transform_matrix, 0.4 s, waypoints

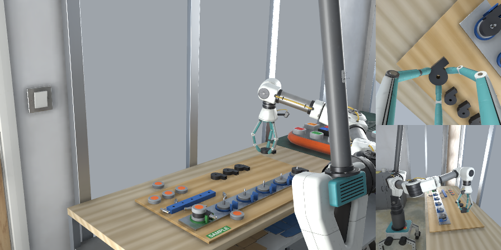R 709 -432 93, 6 -4 -100, -39 92 -6, 38, tips 0 -25 199, 21 13 199, -22 14 199. Base. Camera -555 967 742, 77 -58 -28, -60 -80 1
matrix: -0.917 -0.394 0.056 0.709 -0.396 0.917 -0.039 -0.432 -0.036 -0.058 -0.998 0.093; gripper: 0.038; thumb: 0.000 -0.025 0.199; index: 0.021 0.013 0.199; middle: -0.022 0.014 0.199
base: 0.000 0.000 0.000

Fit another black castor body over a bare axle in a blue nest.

matrix: -0.918 -0.395 0.044 0.553 -0.396 0.918 -0.035 -0.349 -0.027 -0.050 -0.998 0.092; gripper: 0.023; thumb: 0.000 -0.013 0.196; index: 0.007 0.004 0.195; middle: -0.008 0.004 0.195
